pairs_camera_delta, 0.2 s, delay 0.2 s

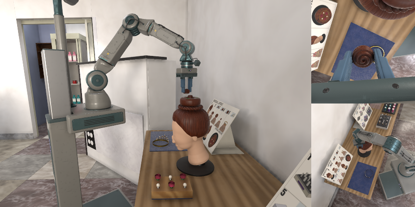R 171 -74 964, 2 98 19, -86 11 -49, 36. Camera 1183, -2 -98 -18

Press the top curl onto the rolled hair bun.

position x=-5 y=-2 z=-107 rotation rx=-0.5 ry=-0.5 rz=-0.2 grip=-15
